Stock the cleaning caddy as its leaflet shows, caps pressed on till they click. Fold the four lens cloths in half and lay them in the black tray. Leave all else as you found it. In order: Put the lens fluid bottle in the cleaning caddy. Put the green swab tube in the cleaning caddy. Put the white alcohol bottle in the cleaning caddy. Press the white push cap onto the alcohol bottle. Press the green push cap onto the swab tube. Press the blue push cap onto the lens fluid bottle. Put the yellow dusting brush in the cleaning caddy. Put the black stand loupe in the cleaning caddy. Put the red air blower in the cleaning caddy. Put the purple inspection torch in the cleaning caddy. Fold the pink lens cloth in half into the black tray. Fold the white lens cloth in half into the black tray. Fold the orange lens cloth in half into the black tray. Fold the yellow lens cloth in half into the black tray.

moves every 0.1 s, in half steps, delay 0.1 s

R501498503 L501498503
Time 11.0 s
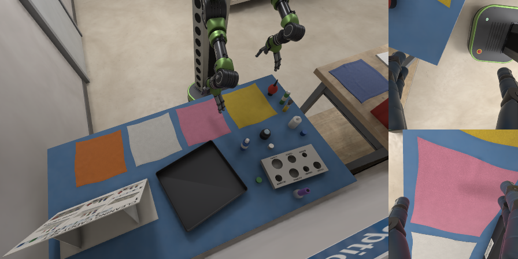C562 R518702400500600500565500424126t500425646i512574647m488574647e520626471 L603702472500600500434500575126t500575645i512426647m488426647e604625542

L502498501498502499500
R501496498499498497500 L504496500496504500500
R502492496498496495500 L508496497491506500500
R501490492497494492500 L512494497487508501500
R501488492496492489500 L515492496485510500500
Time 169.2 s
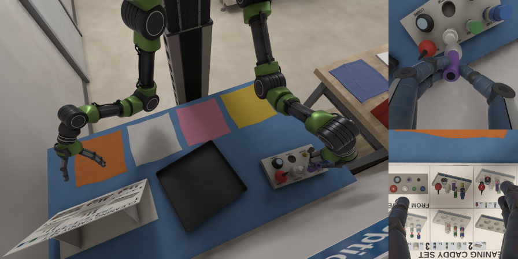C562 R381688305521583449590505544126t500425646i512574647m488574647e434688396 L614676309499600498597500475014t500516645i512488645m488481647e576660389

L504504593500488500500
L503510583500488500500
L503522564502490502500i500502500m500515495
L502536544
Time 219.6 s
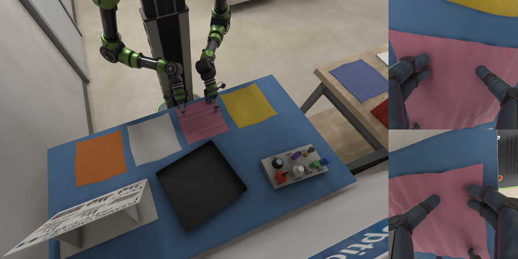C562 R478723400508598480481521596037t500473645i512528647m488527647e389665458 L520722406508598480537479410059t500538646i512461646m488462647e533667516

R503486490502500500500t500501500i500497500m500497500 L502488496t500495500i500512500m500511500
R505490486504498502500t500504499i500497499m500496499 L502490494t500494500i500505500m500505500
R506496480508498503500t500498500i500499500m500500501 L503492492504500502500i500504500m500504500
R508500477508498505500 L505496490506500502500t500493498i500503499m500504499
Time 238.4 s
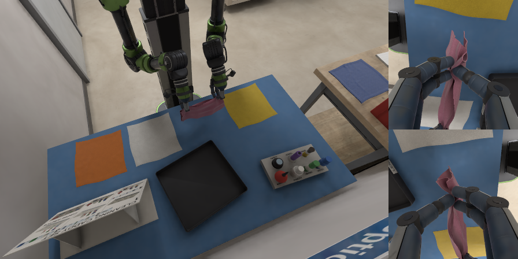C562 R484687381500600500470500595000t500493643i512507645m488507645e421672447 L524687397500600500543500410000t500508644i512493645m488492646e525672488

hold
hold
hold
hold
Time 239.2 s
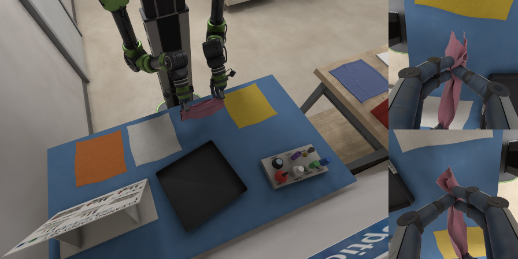C562 R484687381500600500470500595000t500493643i512507645m488507645e421672447 L524687397500600500543500410000t500508644i512493645m488492646e525672488

hold
hold
hold
hold
B502495502
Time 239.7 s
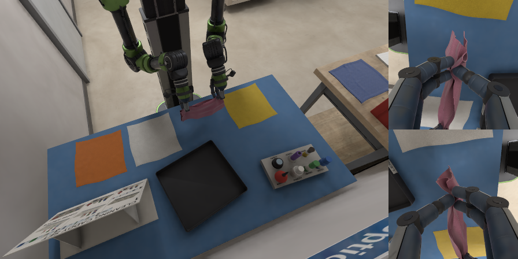C562 R484687381500600500470500595000t500493643i512507645m488507645e421672447 L524687397500600500543500410000t500508644i512493645m488492646e525672488

B507486505
B512475510
R493502493500500500500 B517464514
R491502493 B521455517
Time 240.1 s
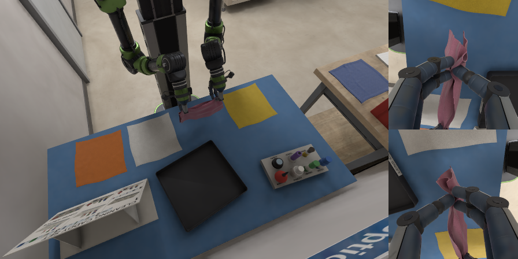C562 R480687374500600500467500594000t500493643i512507645m488507645e414672438 L520687391500600500545500411000t500508644i512493645m488492646e518672482

B525449519
B527445521
B529442522
L502500502 B529442522
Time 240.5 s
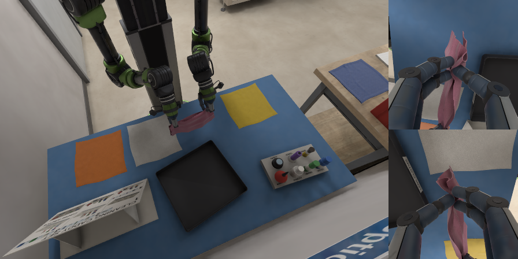C562 R469687355500600500461500592000t500493643i512507645m488507645e400672415 L507687374500600500551500414000t500508644i512493645m488492646e500672465

B528444522
B526448520
B523453518
B519461515
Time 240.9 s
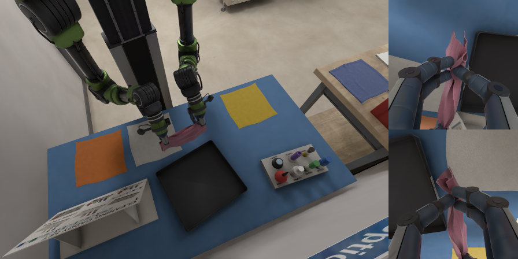C562 R459687335500600500456500590000t500493643i512507645m488507645e388672392 L497687357501600500556500417000t500508644i512493645m488492646e484672448

B514470512
B509480508
B504491504
hold
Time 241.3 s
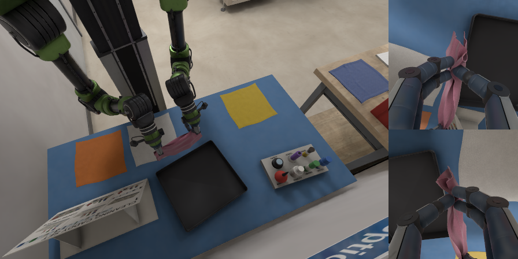C562 R456687327500600500453500588000t500493643i512507645m488507645e383672382 L493687350501600500558500419000t500508644i512493645m488492646e478672441

hold
hold
hold
hold
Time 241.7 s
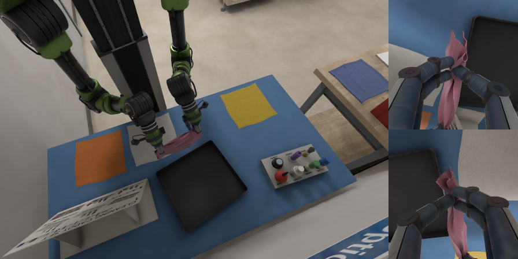C562 R457687329500600500453500588000t500493643i512507645m488507645e383672383 L494687351500600500558500419000t500508644i512493645m488492646e478672441

hold
hold
hold
hold
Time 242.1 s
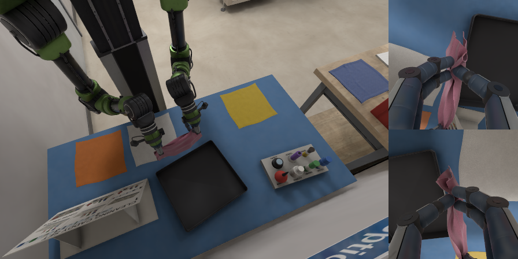C562 R457687328500600500453500588000t500493643i512507645m488507645e383672383 L493687351500600500558500419000t500508644i512493645m488492646e478672441

hold
hold
hold
hold
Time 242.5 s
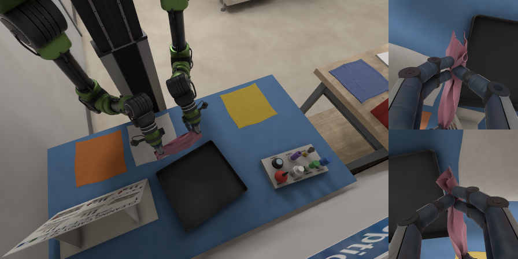C562 R457687328500600500453500588000t500493643i512507645m488507645e383672383 L493687351500600500558500419000t500508644i512493645m488492646e478672441

hold
hold
hold
hold
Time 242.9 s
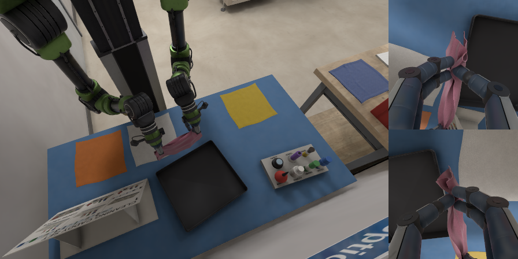C562 R457687328500600500453500588000t500493643i512507645m488507645e383672383 L493687351500600500558500419000t500508644i512493645m488492646e478672441

R503498497 L503500497
R506498491 L506500491
R514500479498500499500 L514498479498500499500
R521500468 L521498468
R529500454499500498500 L529498454m500505498
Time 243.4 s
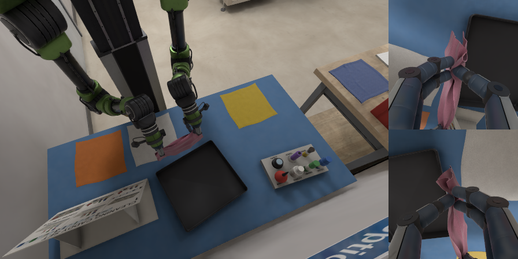C562 R459687325500600499453501588000t500493643i512507645m488507645e386672381 L495687348501600500558499419000t500508644i512493645m488492646e479672438

R536498443497500497500 L536500443497500497500
R540498434 L540500436
R543500433497500497500 L543500433495500497500
R545500431497500497500 L545498431
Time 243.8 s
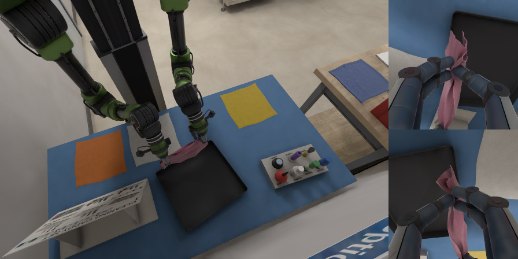C562 R466687314501600498453502588000t500493643i512507645m488507645e394671375 L502687337502600498558498419000t500508644i512493645m488492646e480671428

R545500431495500497500 L545498431495500497500
R545498431 L545498431
R543498431495500497500 L545500431497498497500
R543498431 L545500429496498499500
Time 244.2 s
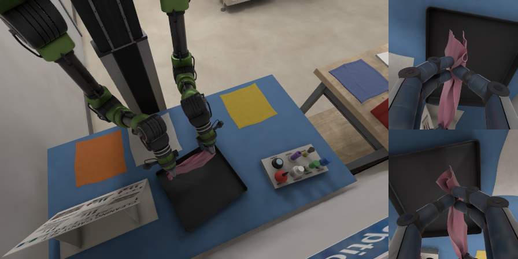C562 R473687303502600496453504588000t500493643i512507645m488507645e400670370 L509687326503600497558496419000t500508644i512493645m488492646e482670420

R543500431497500497500 L543500431494500498500
R545500431497500497500 L545498431495500497500
R545500431495500497500 L543498431495500497500
R543498431 L545498431
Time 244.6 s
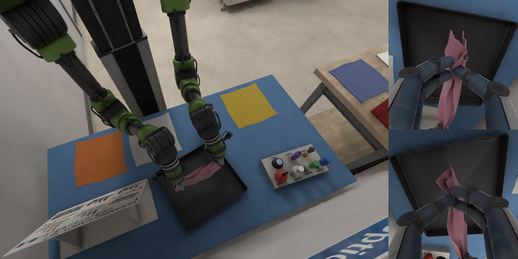C562 R482688290504600495454507588000t500493643i512507645m488507645e410666360 L518688312504600494558493419000t500508644i512493645m488492646e486666407

R543498431495500497500 L543500431495500497500
R543502433 L543504433
R540508436495500497500 L540508436495500497500
R536514443495500497500 L535512445
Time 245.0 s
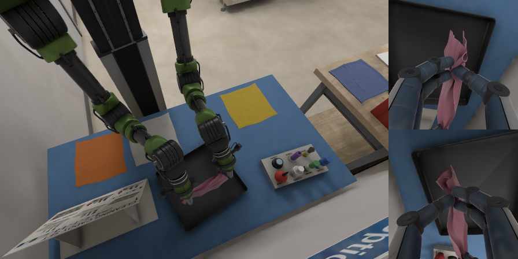C562 R489688277505600492454509588000t500493643i512507645m488507645e417661353 L526688300505600492558491419000t500508644i512493645m488492646e490661398

R531518452495500497500 L531516452493500496500
R527524460493500496500 L527522460493500496500
R522528464493500496500 L524530465493500496500
R519532468493500496500 L521532466493500496500
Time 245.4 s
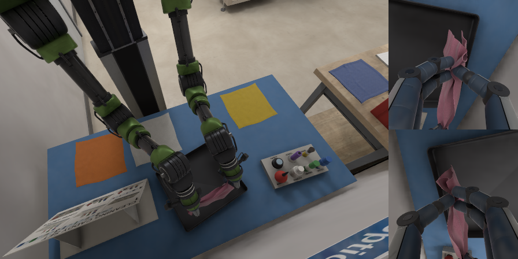C562 R494693269507599489454513588000t500493643i512507645m488507645e420658349 L531692292507599489558487420000t500508644i512493645m488492646e492658393

R518534470493500496500 L518534470493500496500
R515528475 L514528477
R511520482495500497500 L510520484495500497500
R504510491 L506510491
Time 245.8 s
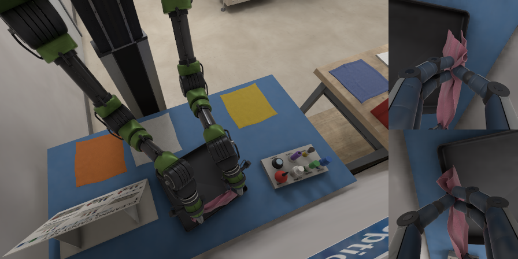C562 R497697265508599486454516587000t500493643i512507645m488507645e422657347 L534697287509599487558484420000t500508644i512493645m488492646e493657391

hold
hold
hold
hold
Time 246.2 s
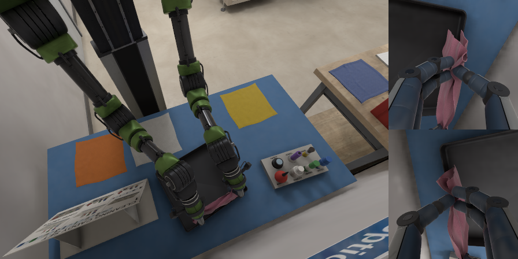C562 R498698264509598485454517587000t500493643i512507645m488507645e422657347 L534698286510598485558482420000t500508644i512493645m488492646e493657391

hold
hold
R499498502 L499498504
hold
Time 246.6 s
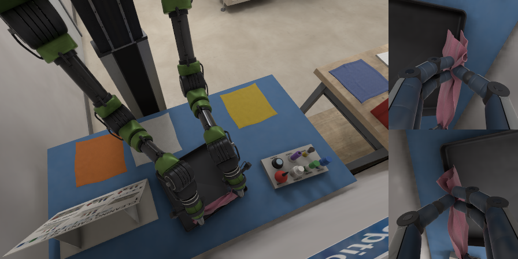C562 R498699264509598485454517587000t500493643i512507645m488507645e422657347 L534698286510598485558482420000t500508644i512493645m488492646e493657391

hold
hold
hold
R496502507499500498500 L496502507498500499500
R493506513495500497500 L495506513495500497500
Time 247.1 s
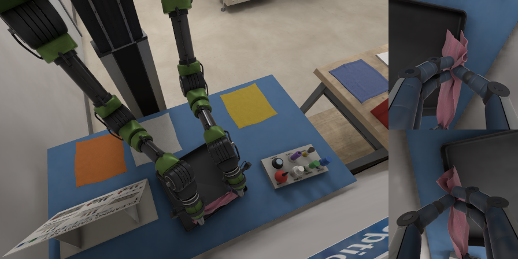C562 R498699264510598485454518587000t500493643i512507645m488507645e422657347 L534698287510598485558482420000t500508644i512493645m488492646e493657392

R489512520491500494500 L491512520491500496500
R488512524487500493500 L488514524487500493500
R487516527486500492500 L485518527486498492500
R484518529484500492500 L485518527484498492500
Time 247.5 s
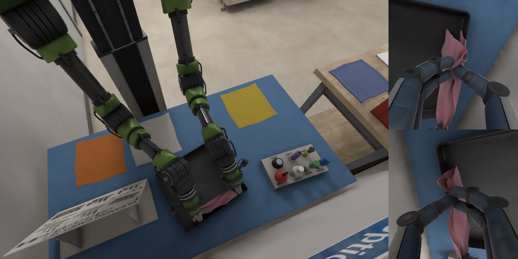C562 R496701267513597479455525586000t500493643i512507645m488507645e417661352 L533701290513597479557475422000t500508644i512493645m488492646e491661398

R485520527486500492500 L485520527486500492500
R485520527487500493500 L485520525487500493500
R485518525489500493500 L485520525489500493500
R485520525491500494500 L485520525489500493500
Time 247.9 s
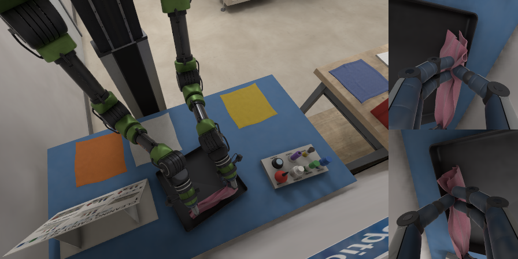C562 R494705271518594471456534584000t500493643i512507645m488507645e411665359 L530704294518594471556466424000t500508644i512493645m488492646e488665407

R485520525491500494500 L485520525491500494500
R485520525491500494500 L483520525491500496500
R485520525491500496500 L485520525491500496500
R485522525491500496500 L485522525491500496500
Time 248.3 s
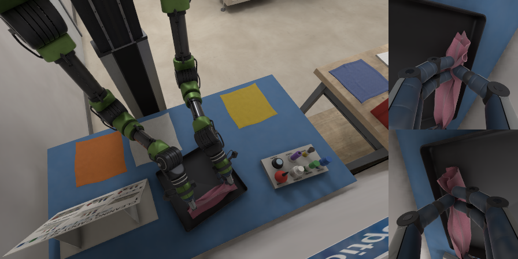C562 R492708275521592467458539582000t500493643i512507645m488507645e407667363 L528708297520592467555461426000t500508644i512493645m488492646e486667412

R486522523491500496500 L485522525491500494500
R485522525491500494500 L486522523493500494500
R485520525 L485522525495500497500
R485520525 L486520523
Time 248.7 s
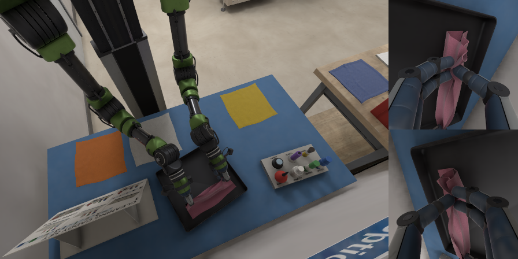C562 R489712279523590462459544580000t500493643i512507645m488507645e402669367 L526712301523590463554456428000t500508644i512493645m488492646e484669418

R483520525498500499500 L485520525496500499500
R486520523498500499500 L484520523
R486520523 L483520525
R485520525498500499500 L483518525
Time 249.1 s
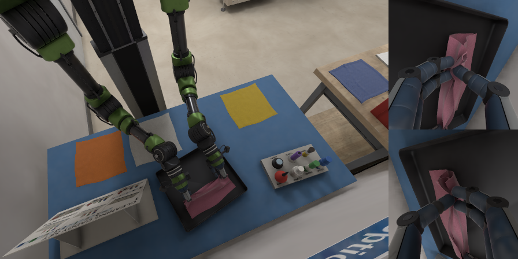C562 R487716283524589461459545579000t500493643i512507645m488507645e398670372 L523716306524589461553454429000t500508644i512493645m488492646e482670424

R483520525 L485520525
R483520525 L486520523499500498500
R486516521 L486516521
R489514518499500498500 L489514520
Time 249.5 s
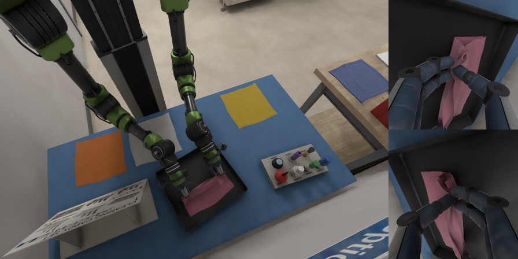C562 R484719286524589461459546579000t500493643i512507645m488507645e395671374 L521719309524589460553454429000t500508644i512493645m488492646e481671428

L493508513
R496504507
hold
hold
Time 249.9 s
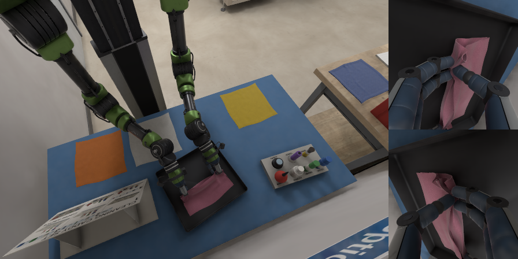C562 R483720288525588460460547579000t500493643i512507645m488507645e393671375 L520720311525588460553453429000t500508644i512493645m488492646e480671430

hold
R499500504503500503500 L497500505504502501500
R496500507505498503500t500500501i500501500m500500499 L496502507505502503500t500498499i500501499m500502499
R496500509507498506500t500495502i500505502m500504501 L496502509507502504500t500504501i500496500m500496500
R494502509509500506500t500491502i500508502m500508501 L496502509507500504500t500507502i500493501m500494501
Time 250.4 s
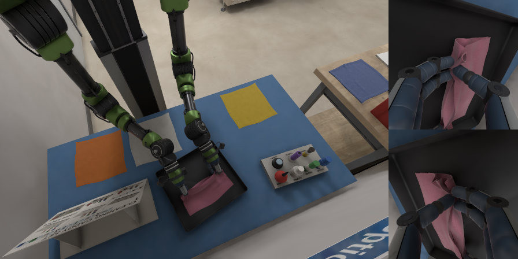C562 R483721289524589462459545579000t500493643i512507645m488507645e393671375 L519721311524589462553455428000t500508644i512493645m488492646e480671430

R496502509509500506500t500489502i500510502m500510502 L494500509509500504500t500511502i500490501m500490501
R494502509509500504500t500494501i500505501m500506501 L494500509509500506500t500507501i500494501m500494501
R494500509507500504500t500493500i500506500m500507500 L494500509509500506500t500507500i500493500m500493500
R494500509509500504500t500496500m500504500 L496502509509500506500i500496500m500496500
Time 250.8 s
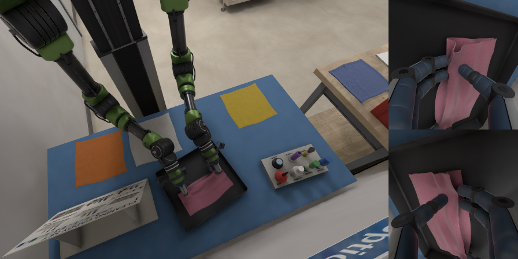C562 R482721290521592467457539581016t500483645i512516647m488516647e394671375 L518721313521592467554461425016t500518645i512484646m488484647e481671429

R496500509509500506500t500494500i500506500m500506500 L496502509507500504500t500505500i500494500m500494500
R496500509509500506500 L496500509507500504500t500504500
R496502509507500506500t500495500i500506500m500505500 L496500509509500504500t500505500i500495500m500495500
R494502509507500504500i500504500 L494500509509500504500i500496500
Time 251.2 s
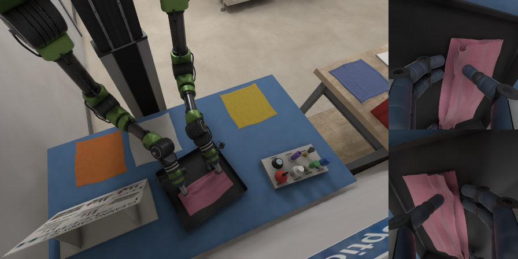C562 R481722291518594471456534583028t500477645i512522647m488522646e395671374 L518722314518594471555466424028t500523645i512478646m488478647e481671428

hold
hold
hold
hold
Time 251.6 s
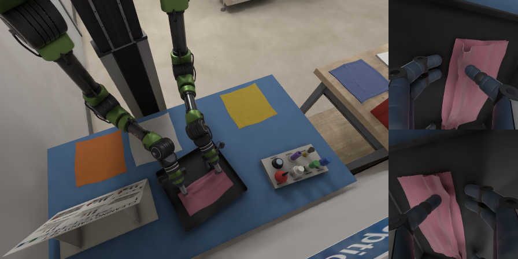C562 R481722292516595474455531584034t500474645i512525647m488525646e395671374 L517722315516595474556470423034t500526645i512475646m488475647e481671428

R499490502501500502500t500496500i500504500m500504500 L499490502501500502500t500504500i500496500m500496500
R499480502503500503500 L499480502503500503500
R499466502507500504500 L501466502505500503500m500496500
R497456503509500504500t500497500i500504500m500504500 L499456502507500506500t500504500i500496500m500496500
R496450509511502507500t500489500i500511500m500511500 L496450509509500506500t500511500i500489500m500489500
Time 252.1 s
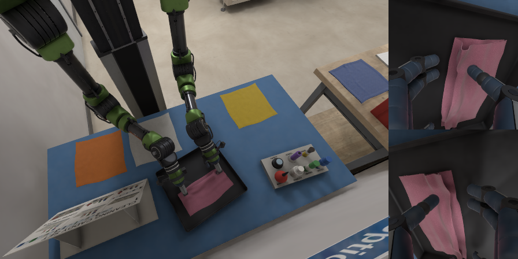C562 R481719292515596477455528585041t500470645i512528647m488528647e396671373 L517719315515596476556472422041t500530645i512471646m488471647e481671427

R489452520513502507500t500488500i500512500m500512500 L489452520511498507500t500512500i500488500m500488500
R477462540513500507500 L475462539513498507500
R464476557513500507500 L464476557513500507500
R454486573512500509500 L455486571514500510500
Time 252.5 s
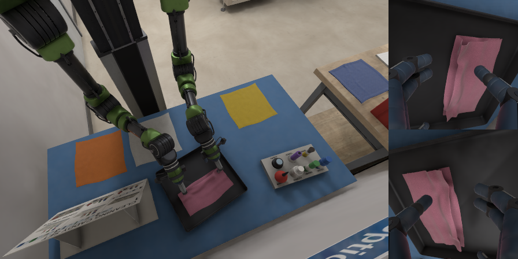C562 R478711297511598483454520587064t500459645i512540647m488540647e395671374 L515711319511598482558480421064t500541645i512460646m488460647e481671428

R450492580512500509500 L450492580514500510500
R449494584514500510500 L447494583514500510500
R447496583514500508500 L447496583514500508500
R450496582514500508500 L450496582513500507500
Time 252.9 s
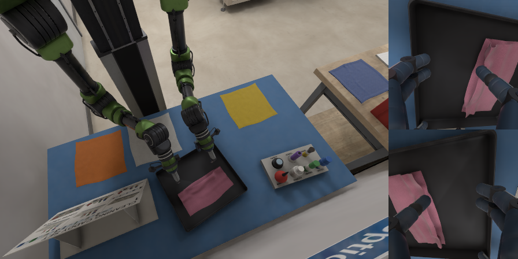C562 R471710308506599489454512588065t500458645i512541647m488540647e389672378 L507710331506599489558488420066t500542645i512459646m488459647e479672435

R453496577513500507500 L453496577513500507500
R460496566511500507500 L459498568511500507500
R465496555509500506500 L467498555511500507500
R475498539507500504500 L475498539
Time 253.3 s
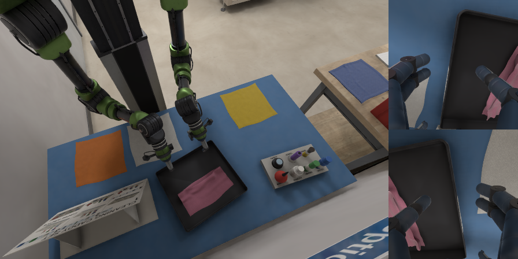C562 R462709323501600497453503588065t500458645i512541647m488540647e380672384 L498710346501600497559497419066t500542645i512459646m488459647e478672446

R483498526505500503500 L483498526505500503500
R490500514
hold
hold
